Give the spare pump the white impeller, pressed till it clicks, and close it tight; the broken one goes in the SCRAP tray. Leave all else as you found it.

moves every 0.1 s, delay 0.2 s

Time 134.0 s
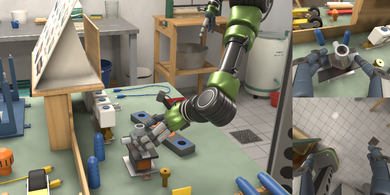C523 R588595699487599511552497585126t500425646i512574647m488574647e630536626 L498614447419558507508500600062t500540645i512459647m488461647e573523481

Lt500495500i500505500m500505500
Lt500499500i500505500m500501500
Li500505500
Lt500494499i500504499m500505499
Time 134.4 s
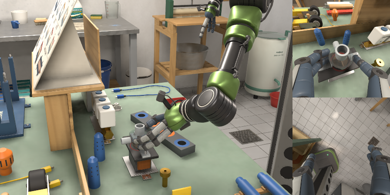C523 R588595699487599511552497585126t500425646i512574647m488574647e630536626 L499614447419558507508500600054t500536646i512465647m488464647e573523481

Lt500482496i500511498m500513498
Lt500473492i500519496m500520496
Lt500472491i500521495m500522495
L502498501i500522494m500523494
L502496501m500524494
L502492500
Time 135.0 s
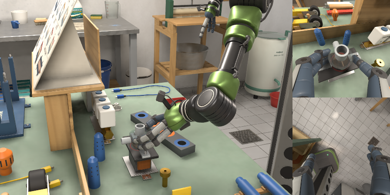C523 R588595699487599511552497585126t500425646i512574647m488574647e630536626 L498614447419558507508500600050t500533645i512466647m488465646e573523481

L501489500
L501486500
L502484500
L507483499500498501500
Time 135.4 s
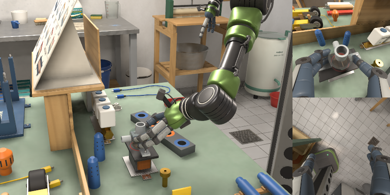C523 R588595699487599511552497585126t500425646i512574647m488574647e630536626 L498612447419558507508500600050t500533645i512466647m488465646e575526485

L515483497500495501500
L531488492500487500500
L546493487500479500500
L557500485500472500500
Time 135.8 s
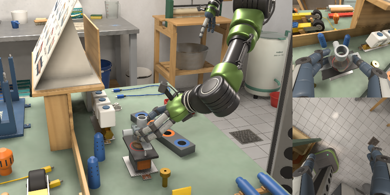C523 R588595699487599511552497585126t500425646i512574647m488574647e630536626 L501607446418558504504500600050t500533645i512466647m488465646e582530494

L559505484500468501500
L554518486500467501500
L546532487499467500500
L532545491499469500500
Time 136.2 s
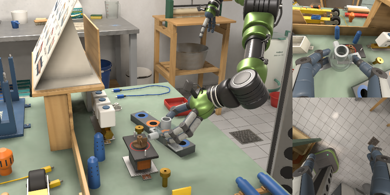C523 R588595699487599511552497585126t500425646i512574647m488574647e630536626 L521607440422558477471500596050t500533645i512466647m488465646e593535510

L519551494500473500500
L509547498500481500500
L504538499500490499500
L502524500500496499500
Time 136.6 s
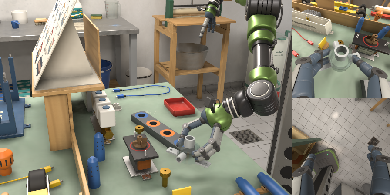C523 R588595699487599511552498585126t500425646i512574647m488574647e630536626 L531622436435557451439499580050t500533645i512466647m488465646e594535513

L501514500
hold
hold
hold
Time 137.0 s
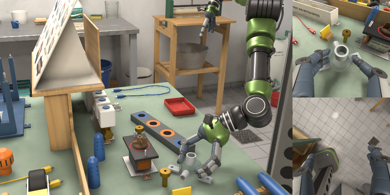C523 R588595699487599511552497585126t500425646i512574647m488574647e630536626 L532631436438558447435500576050t500533645i512466647m488465646e592534508

Lt500480495i500517496m500518496
Lt500493499i500506499m500506499
Lt500501500i500499500m500499500
Lt500502500i500498500m500498500
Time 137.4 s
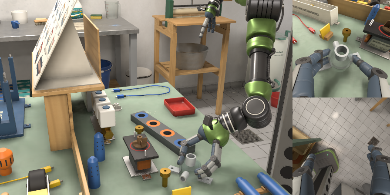C523 R588595699487599511552498585126t500425646i512574647m488574647e630536626 L532631436438558447435500576051t500533645i512466647m488465646e592534508

L501499500t500503500i500497500m500497500
L501497501t500504500i500496500m500496500
L505487503t500507500i500495500m500495500
L508475506500501500500t500505500m500497500
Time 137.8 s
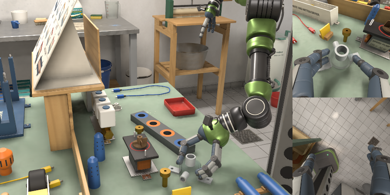C523 R588595699487599511552498585126t500425646i512574647m488574647e630536626 L532631436438558447435500576058t500537645i512462647m488462646e592535508

L507461508503504497500t500503501i500498500
L503454508506509493500
L492456507510514486500
L481464505512518481500
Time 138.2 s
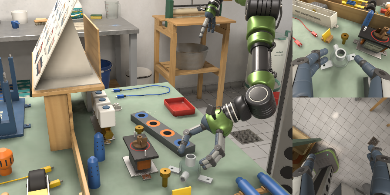C523 R588595699487599511552498585126t500425646i512574647m488574647e630536626 L534619438438562452438500579066t500542645i512459647m488459646e596536520

L471475504513521478500
L466484503512522477500
L464491504511522476500
L463495506510522475500
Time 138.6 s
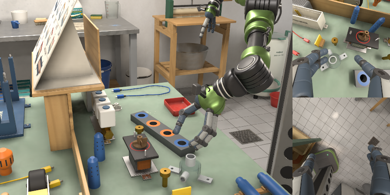C523 R588595699487599511552498585126t500425646i512574647m488574647e630536626 L526609441448582476459501591066t500542646i512459647m488459646e593535514

L463496507508522474500
L462497508506522474500
L460498508504521474500
L459499508502520475500
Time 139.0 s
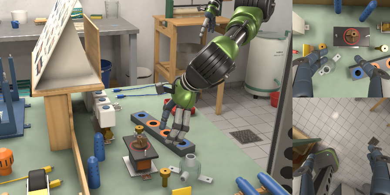C523 R588595699487599511552497585126t500425646i512574647m488574647e630536626 L514609444469595494481500598066t500542646i512459647m488459646e583532501

L465500507501517480500
L474500506500512486500
L487500505500506493500
hold
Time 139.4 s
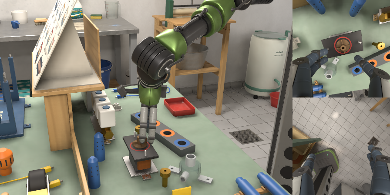C523 R587595699487599511552497585126t500425646i512574647m488574647e630536626 L501609446496600500505500600066t500542646i512459647m488459646e561521486

hold
hold
hold
L501506500t500496500i500504500m500504500
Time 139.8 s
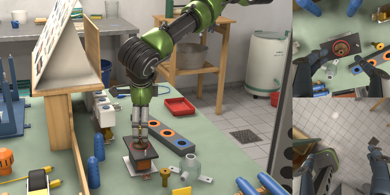C523 R588595699487599511552497585126t500425646i512574647m488574647e630536626 L499609447500600500508500600066t500542646i512459647m488459646e554516483

L500512500t500495500i500505500m500505500
L501515500t500495500i500505500m500505500
L501514501t500495500i500505500m500505500
L501510501t500495500i500505500m500505500
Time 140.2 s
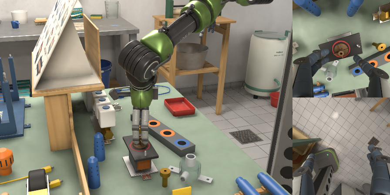C523 R588595699487599511552497585126t500425646i512574647m488574647e630536626 L499613447500600500508500600058t500538646i512463647m488463646e552514481

L502506501t500495500i500505500m500505500
Lt500495500i500505500m500505500
Lt500494500i500505500m500505500
Lt500494500i500505500m500505500
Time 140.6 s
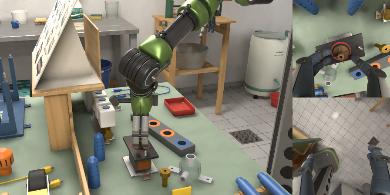C523 R588595699487599511552497585126t500425646i512574647m488574647e630536626 L499616447500600500508500600048t500533646i512468647m488468646e549511478

Lt500494500i500506500m500505500
Lt500494500i500506500m500505500
Lt500494500i500506500m500505500
Lt500494500i500506500m500505500
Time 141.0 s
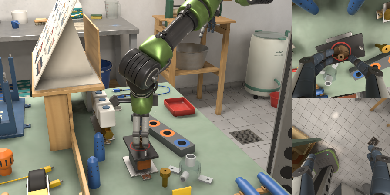C523 R588595699487599511552497585126t500425646i512574647m488574647e630536626 L499616447500600500508500600033t500525646i512475647m488474646e549510478

Lt500494500i500506500m500505500
Lt500494499i500501499m500505500
L501499501t500494499i500500499m500505500
Lt500499499m500505500
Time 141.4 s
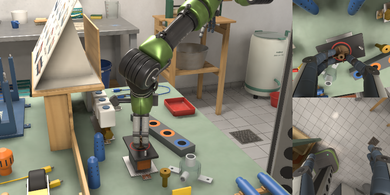C523 R588595699487599511552497585126t500425646i512574647m488574647e630536626 L499616447500600500508500600023t500519646i512478647m488480646e549510478

Lm500505500
Lt500492497i500507498m500505498
Lt500483493i500513496m500511495
Lt500487495i500509497m500508496
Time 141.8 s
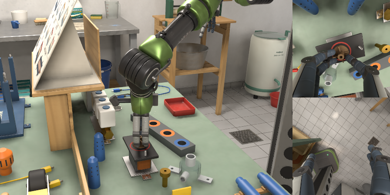C523 R588595699487599511552497585126t500425646i512574647m488574647e630536626 L499616447500600500508500600021t500518645i512478647m488483647e549510478

Lt500491496i500507498m500506498
Lt500492497i500506499m500503500
Lt500491497i500507498m500503500
Lt500490496i500508497m500503499
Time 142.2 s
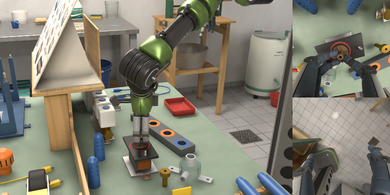C523 R588595699487599511552497585126t500425646i512574647m488574647e630536626 L499616448500600500508500600004t500509642i512484645m488493643e549510478

Lt500489496i500510497m500504499
L500496499t500488495i500511497
L500493499t500487494i500512496m500504499
L500490499t500486493i500513495m500504498
L500488498t500485493i500515495m500505498
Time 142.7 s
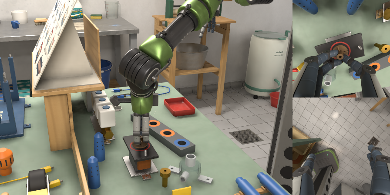C523 R588595699487599511552497585126t500425646i512574647m488574647e630536626 L499616448501600500508500600001t500509643i512484646m488496643e550511479

L500485498t500484492i500516494m500506498
L500483498t500483492i500517493m500506498
L499481499t500483491i500517492m500505498
L499482500t500484491i500515493m500506497
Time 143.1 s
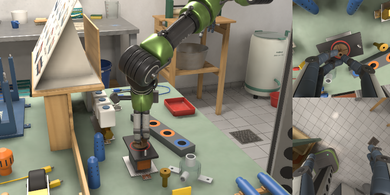C523 R588595698487599511552497585126t500425646i512574647m488574647e630536626 L500612447501600500508500600000t500505642i512487645m488498642e553515482

L500487501t500486492i500509496m500508496
Lt500486492m500510496
Lt500506505i500494505m500495504
Lt500505505i500496505m500497504
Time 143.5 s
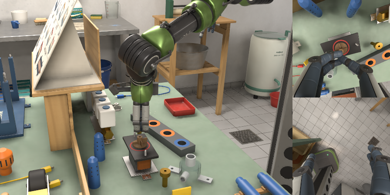C523 R587595699487599511552497585126t500425646i512574647m488574647e630536626 L499608447500600500508500600000t500501641i512495642m488497642e555517484

Li500498503m500499503
Lt500501501i500503501m500502501
Li500505500
Lt500498500i500503500m500501500
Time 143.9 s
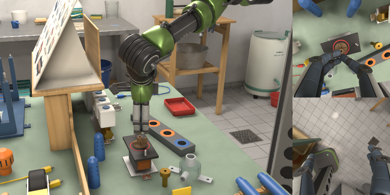C523 R588595699487599511552497585126t500425646i512574647m488574647e630536626 L499608447500600500508500600000t500506645i512491646m488495646e555517484

Lt500482490i500513493m500514493
L501499500500497500500t500479487i500514491m500516491
L501500500500489500500t500495495i500502497m500503497
L501500500500480500500t500519502i500482502m500482501
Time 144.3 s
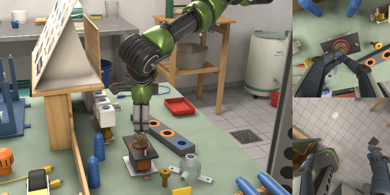C523 R588595699487599511552497585126t500425646i512574647m488574647e630536626 L499608447500600500507500600000t500501643i512496645m488497645e556517484

L501500500500475500500t500532503i500472503m500472502
L500500500500473501500i500475502m500474502
L500501501500473501500
L500501501500473501500
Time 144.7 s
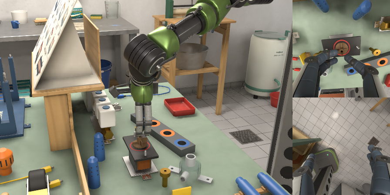C523 R588595699487599511552497585126t500425646i512574647m488574647e630536626 L499608447501600500481500598035t500527646i512474647m488475647e559520486

L500501500500473500500
L501501500500473500500
L500500500500473500500
L501500500500473501500
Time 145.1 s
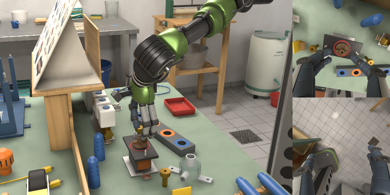C523 R588595699487599511552497585126t500425646i512574647m488574647e630536626 L498609447501600500449500586047t500533646i512468647m488469647e564524490

L500500500499473501500
L501501500499473501500
L500501500499474500500
L500500500500476500500
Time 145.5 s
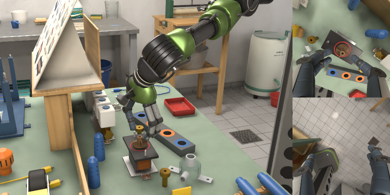C523 R588595699487599511552497585126t500425646i512574647m488574647e630536626 L498609447500600500424500565047t500533646i512468647m488468647e569527495

L500500500500485500500
hold
hold
hold
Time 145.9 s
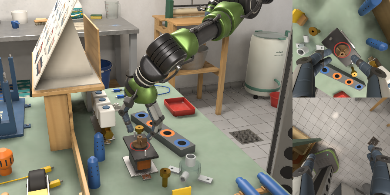C523 R588595699487599511552497585126t500425646i512574647m488574647e630536626 L498609447500600500412500547047t500533646i512468647m488468647e572529497

L501506500t500495500i500505500m500506500
L501512500
L501516500t500495500i500505500m500506500
L501515500t500495500i500505500m500506500
L501510500t500495500i500505500m500506500
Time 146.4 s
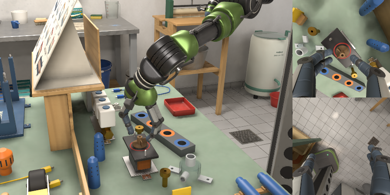C523 R588595699487599511552497585126t500425646i512574647m488574647e630536626 L498611447500600500412500547041t500530646i512471647m488472647e571529497

L501505500t500495500i500505500m500506500
Lt500495500i500505500m500506500
Lt500495500i500505500m500506500
Lt500495500i500505500m500506500
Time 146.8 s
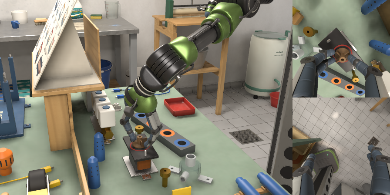C523 R588595699487599511552497585126t500425646i512574647m488574647e630536626 L498616447500600500412500547028t500523646i512478647m488480647e570528496

Lt500499499i500505500m500501499
L501500500500499500500t500497499i500501500m500503499
Lt500481492i500513495m500516494
Lt500466482i500524489m500528488
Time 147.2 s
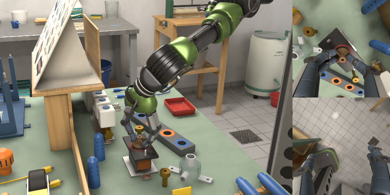C523 R588595699487599511552497585126t500425646i512574647m488574647e630536626 L498616447500600500412500547024t500522646i512481647m488482647e570528496

Lt500456471i500533482m500536480
Lt500458474i500531484m500534482
Lt500463479i500527487m500530485
Lt500467483i500524490m500527488
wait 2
L501496500
L501493500
L501490500t500465481i500525488m500528486
L501486500t500461477i500528486m500531484
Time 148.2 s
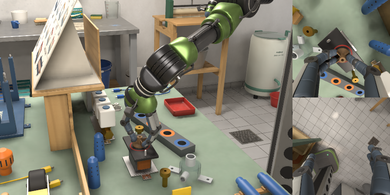C523 R588595699487599511552497585126t500425646i512574647m488574647e630536626 L498616447500600500411500546022t500522646i512482646m488482647e570528496

L501483500t500458474i500531484m500534482
L502486500t500457471i500533482m500536480
L501486500t500461476i500529485m500532483
L501486500t500465481i500525488m500528486
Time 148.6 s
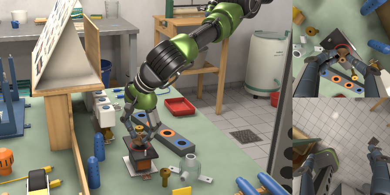C523 R588595699487599511552498585126t500425646i512574647m488574647e630536626 L498612447500600500411500546022t500522646i512482646m488482647e571529497

L500490500t500467482i500523489m500527487
L501494501
hold
hold
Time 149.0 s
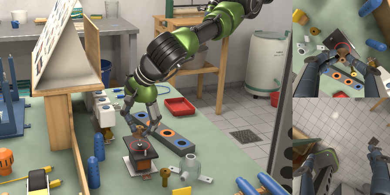C523 R587595699487599511552497585126t500425646i512574647m488574647e630536626 L498608447500600500411500546022t500522645i512482646m488482647e572529498

hold
L505499512500502500500t500469485i500522491m500525489
L510499525500504500500t500473487i500519492m500522490
L518500543500507500500t500475489i500516493m500520492
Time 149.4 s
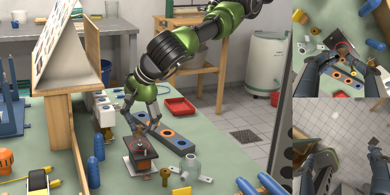C523 R588595699487599511552497585126t500425646i512574647m488574647e630536626 L498608447500600500411500546022t500522645i512482646m488482647e573530499

L523499555500509501500t500477491i500515494m500518493
L527499566500512500500t500479492i500514495m500517494
L528499570500513500500t500477491m500518493
L528500571500514500500t500476490i500516494m500519493
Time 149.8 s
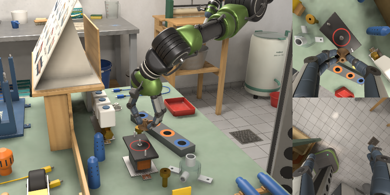C523 R588595699487599511552497585126t500425646i512574647m488574647e630536626 L504608462500600500416500554022t500522646i512482646m488482647e584534511

L528500571501515500500t500474489m500520492
L528500570501515500500t500475489
L529500570501516500500m500519492
L529500571501516500500t500476490
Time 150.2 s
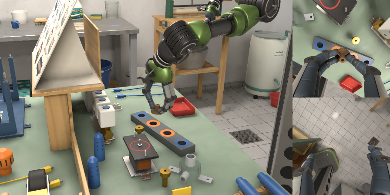C523 R588595699487599511552497585126t500425646i512574647m488574647e630536626 L514608487500600499427501568022t500522646i512482646m488482647e599536524

L529500571501516500500
L528500570501515500500
L528503569501514500500
L527513566501514500500
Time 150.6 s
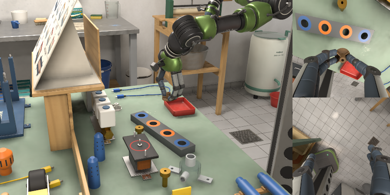C523 R588595699487599511552498585126t500425646i512574647m488574647e630536626 L524608513500600499441501581022t500522646i512482646m488482647e615533529

L524526560501513500500
L518542544501512500500
L511552527501509500500
L505550512501506501500
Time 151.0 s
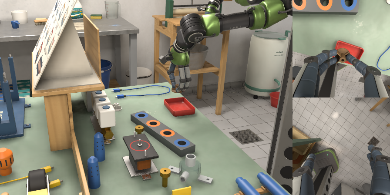C523 R588595699487599511552498585126t500425646i512574647m488574647e630536626 L534613536500600499456501590022t500522646i512482646m488482647e623532523

L501540504
L500526500
L500516499
Lt500482493i500511496m500514495
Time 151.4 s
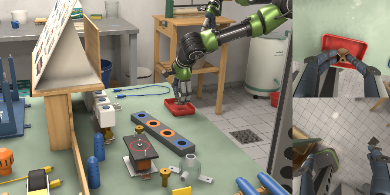C523 R588595699487599511552498585126t500425646i512574647m488574647e630536626 L536630540500600499462501593022t500522646i512482646m488482647e618533522

Li500510496
hold
hold
hold
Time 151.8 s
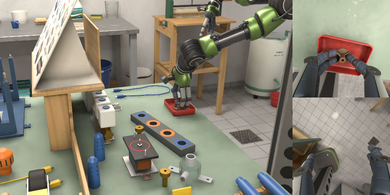C523 R588595699487599511552498585126t500425646i512574647m488574647e630536626 L536632540500600500462500593022t500522646i512482646m488482647e617533522

hold
L500500499
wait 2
Lt500485495i500508497m500511496
L501499499t500496498i500499499m500501498
Lt500508499i500489500m500489499
Lt500512500i500485501m500485500
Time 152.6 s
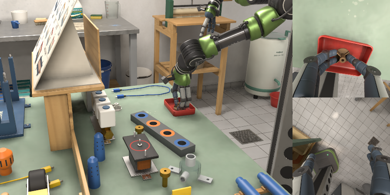C523 R588595699487599511552498585126t500425646i512574647m488574647e630536626 L536632540500600500462500593022t500522646i512482646m488482647e617533522

Lt500513501i500486501m500485501
Lt500507500i500492500m500492500
Li500497500m500497500
L500497500
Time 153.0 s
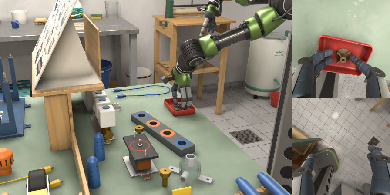C523 R588595699487599511552498585126t500425646i512574647m488574647e630536626 L536632540500600500462500593048t500533646i512468647m488468647e617533522

L500486500
L499472500
L493457500500497500500
L483450501500495499500
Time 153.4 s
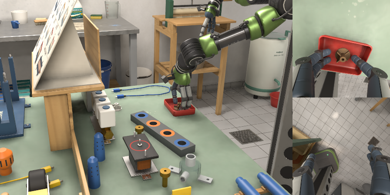C523 R588595699487599511552498585126t500425646i512574647m488574647e630536626 L535631540500600500462500593050t500534645i512466647m488467647e618533522

L465455502500492500500
L449467502500491500500
L438482503500490500500
L433492504500490500500
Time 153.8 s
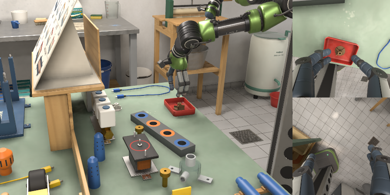C523 R588595699487599511552498585126t500425646i512574647m488574647e630536626 L528614541500600500456500590050t500534645i512466647m488467647e616534521

L432498504500490500500
L433500504501490500500
L434504504500490500500
L437510504500490501500
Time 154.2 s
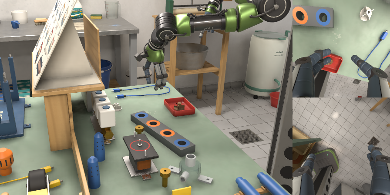C523 R588595699487599511552498585126t500425646i512574647m488574647e630536626 L507611542500600499447501585050t500534645i512466647m488467647e600536522

L447523504500491501500
L460534503500492501500
L477537501500494501500
L490531500500496501500
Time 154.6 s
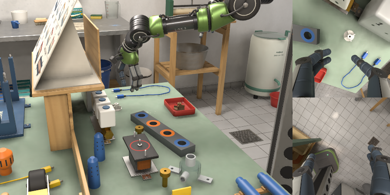C523 R588595699487599511552498585126t500425646i512574647m488574647e630536626 L482616545501600500436501577050t500534645i512466647m488467647e573533524

L498518499
L501507499
hold
hold
